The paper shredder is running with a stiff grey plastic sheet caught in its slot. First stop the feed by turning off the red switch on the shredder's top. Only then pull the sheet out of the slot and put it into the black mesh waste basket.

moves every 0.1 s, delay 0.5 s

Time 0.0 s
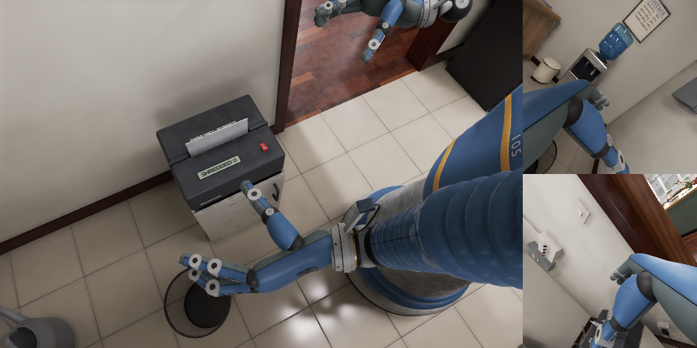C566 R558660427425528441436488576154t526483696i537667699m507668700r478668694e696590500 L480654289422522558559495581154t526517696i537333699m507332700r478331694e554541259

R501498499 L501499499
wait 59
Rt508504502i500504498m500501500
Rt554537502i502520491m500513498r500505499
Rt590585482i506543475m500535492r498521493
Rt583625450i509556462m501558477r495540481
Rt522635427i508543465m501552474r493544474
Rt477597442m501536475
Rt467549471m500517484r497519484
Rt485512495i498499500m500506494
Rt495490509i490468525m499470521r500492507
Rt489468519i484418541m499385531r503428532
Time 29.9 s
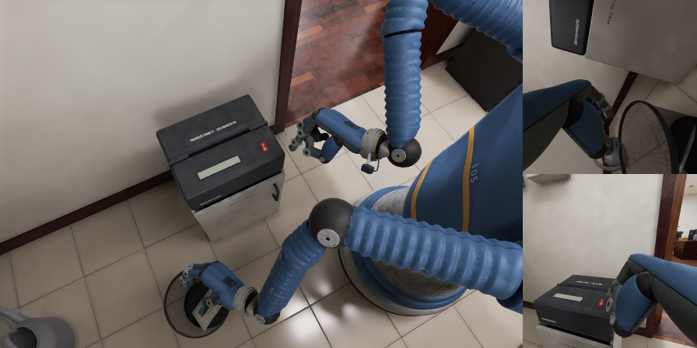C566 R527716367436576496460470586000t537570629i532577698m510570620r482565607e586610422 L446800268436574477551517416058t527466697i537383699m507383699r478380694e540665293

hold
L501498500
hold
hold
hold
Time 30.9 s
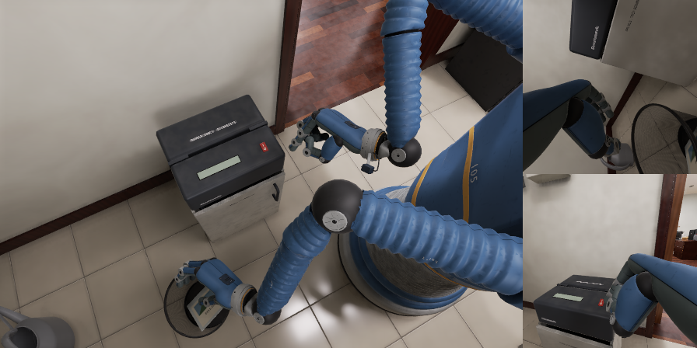C566 R527716367436576496460470586000t537570629i532577698m510570620r482565607e586610422 L445786268437574476552517416060t526468698i537383699m507383699r478381694e540650298

hold
hold
hold
hold
hold
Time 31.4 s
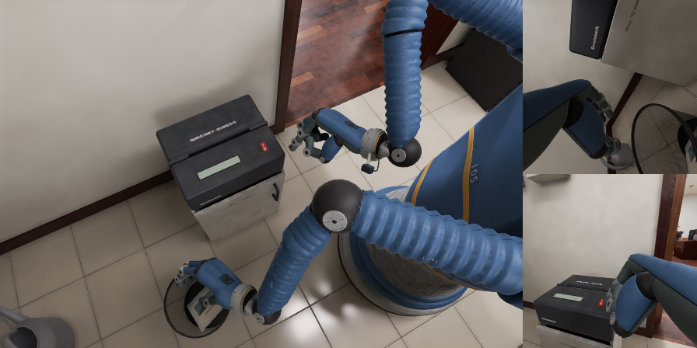C566 R527716367436576496460470586000t537570629i532577698m510570620r482565607e586610422 L445786268437574476552517416060t526468698i537383699m507383699r478381694e540650298

done
